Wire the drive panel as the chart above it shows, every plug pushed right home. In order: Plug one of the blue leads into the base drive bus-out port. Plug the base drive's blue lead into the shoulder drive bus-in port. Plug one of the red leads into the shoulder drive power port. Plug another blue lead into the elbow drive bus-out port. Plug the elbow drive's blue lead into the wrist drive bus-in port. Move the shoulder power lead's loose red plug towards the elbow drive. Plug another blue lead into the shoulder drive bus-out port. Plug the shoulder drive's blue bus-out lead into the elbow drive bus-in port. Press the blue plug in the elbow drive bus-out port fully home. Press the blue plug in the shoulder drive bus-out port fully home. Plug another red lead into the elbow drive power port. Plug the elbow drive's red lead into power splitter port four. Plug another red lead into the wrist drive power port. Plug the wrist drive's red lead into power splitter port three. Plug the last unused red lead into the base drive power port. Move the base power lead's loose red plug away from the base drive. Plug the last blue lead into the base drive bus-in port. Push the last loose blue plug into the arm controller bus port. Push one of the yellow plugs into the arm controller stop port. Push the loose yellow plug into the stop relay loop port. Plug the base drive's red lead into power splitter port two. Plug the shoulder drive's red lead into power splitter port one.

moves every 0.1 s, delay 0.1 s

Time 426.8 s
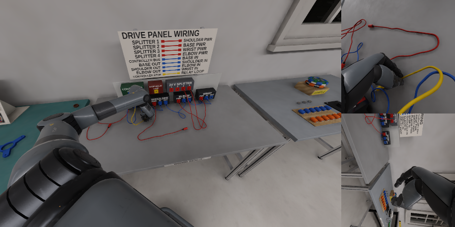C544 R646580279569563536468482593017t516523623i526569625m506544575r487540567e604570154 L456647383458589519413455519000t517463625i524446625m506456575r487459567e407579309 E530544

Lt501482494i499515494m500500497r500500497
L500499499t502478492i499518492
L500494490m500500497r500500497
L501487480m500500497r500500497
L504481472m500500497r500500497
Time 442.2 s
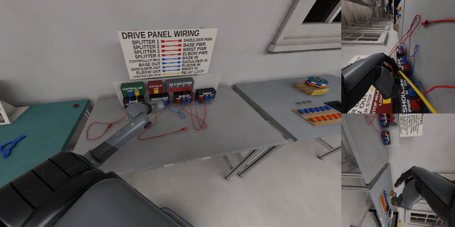C544 R646580279569563536468482593017t516523623i526569625m506544575r487540567e604570154 L484623391498560580404522481000t516465607i525441609m506455563r486457556e413612277 E530544

L486482535501491499500t504486493i499514491
L490489530t504488494i499512492
L494495524t504487494i499513492
L497499513t504488494i499512492
Lt503492497i499508495
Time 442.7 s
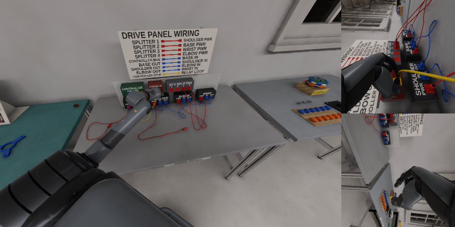C544 R646580279569563536468482593017t516523623i526569625m506544575r487540567e604570154 L477615408488559580408524468000t515465607i525441609m506455563r486457556e418611288 E530544

Lt503495498i500506496
hold
L500500500
Lt502494498
hold
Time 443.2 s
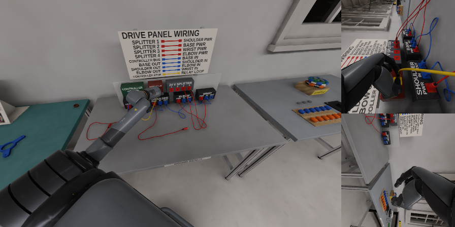C544 R646580279569563536468482593017t516523623i526569625m506544575r487540567e604570154 L476615409488559580408524468001t517465607i525441608m506455563r486457556e419611289 E530544

L501500500
hold
hold
hold
L502500504499502499500
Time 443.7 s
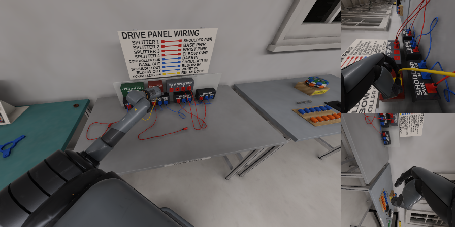C544 R646580279569563536468482593017t516523623i526569625m506544575r487540567e604570154 L477615410488559580408524468001t517465607i525441608m506455563r486457556e419611289 E530544

L503500507497504499500
L502500505498503500500
hold
hold
hold
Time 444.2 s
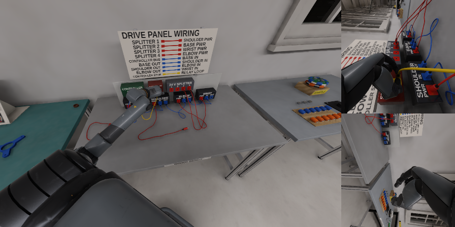C544 R646580279569563536468482593017t516523623i526569625m506544575r487540567e604570154 L478615411491561579407524471001t517465607i525441608m506455563r486457556e417608292 E530544

hold
hold
L500499500
hold
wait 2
L500500501500501500500
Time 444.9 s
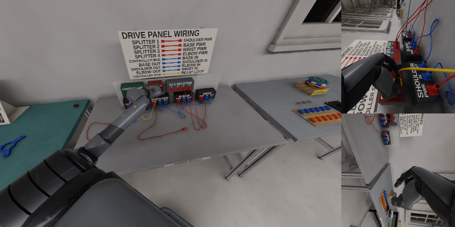C544 R646580279569563536468482593017t516523623i526569625m506544575r487540567e604570154 L478615411491561579407524471001t517465607i525441608m506455563r486457556e417608292 E530544

L499500503499502500500
L498499506
L498499508500501500500
L499500506
Li500507496
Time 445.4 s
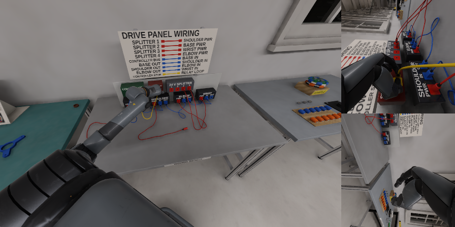C544 R646580279569563536468482593017t516523623i526569625m506544575r487540567e604570154 L477615414493562578407524473001t517465607i525441608m506455563r486457556e416606294 E530544

Lt501492497i500509495
Lt501490496i499510495
Lt502486494i499513492
L499501504t503478488i498521486m500500501r500500501
L498502507t505472482i498526479
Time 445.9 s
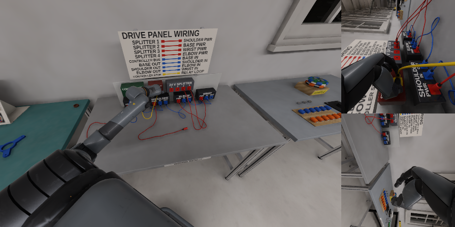C544 R646580279569563536468482593017t516523623i526569625m506544575r487540567e604570154 L477615414493561579407524473001t517465607i525441608m506455563r486457556e416605295 E530544

L498502509
L498501510t508471481i498526478m500500499
L498500512r500500499
L497500513i498525479
hold
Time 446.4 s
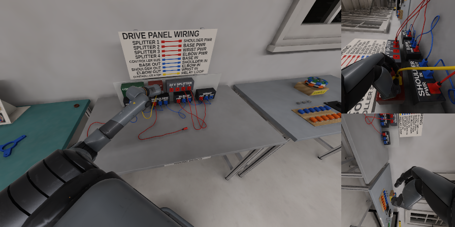C543 R646580280569563536468482593017t516523623i526569625m506544575r487540567e604570155 L477616416493562578407524473000t513464606i525442608m506455563r486457557e416605297 E530544

L498500510
hold
hold
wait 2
L499501504t508478487i499520485
L500502499t502492497i499508496
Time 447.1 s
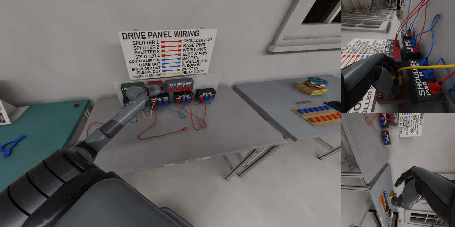C544 R646580279569563536468482593017t516523623i526569625m506544575r487540567e604570155 L476616417493562578407524473000t513464606i525442608m506455563r486457556e416605297 E530544

L500502498t500501500i500499500
L500501497t500502500
L501500495t501503500i500498500
L502498493t501503500i500498499
L502492489t500504500i500497500e500505493
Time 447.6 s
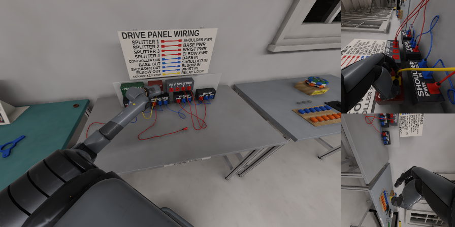C544 R646580279569563536468482593017t516523623i526569625m506544575r487540567e604570154 L477616414493561579407524473003t512467606i525440609m506455563r486457556e416605294 E530544

L502488483t500502500i500498500
L505490473500501500500t502507501i501494500m500501505r500502504
L507496463t504507501i501494500m500500506r500501505
L508500455500502501500m500500506r500501505
L508500450500503501500t502502500m500500506r500501506
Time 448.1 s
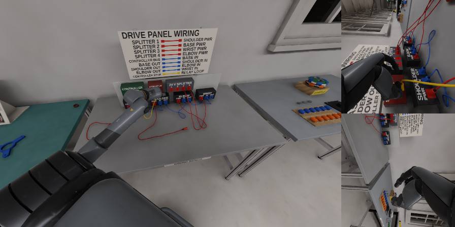C544 R646580279569563536468482593017t516523623i526569625m506544575r487540567e604570154 L479612400494561579406524474014t515475607i526433609m506456568r487459560e414608287 E530544

L507500448500504501500t501501500i500499500m500500505r500501505
L504501449499504500500m500500504
L493504453499504501500t501500500r500500502
L479508459500504501500
L464512473500504501500
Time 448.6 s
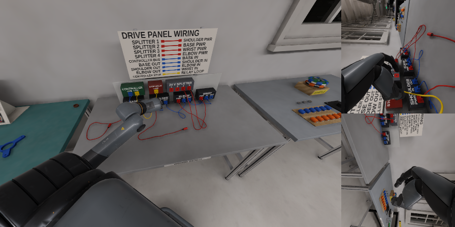C544 R646580279569563536468482593017t516523623i526569625m506544575r487540567e604570154 L479613374498561579404522481016t517476607i526432609m506456575r487460566e406609266 E530544

L454514488499505501500e463455472
L450514497499505501500e461441484
L452514501499505501500e462430495
L461511502499504501500
L472507502500502500500
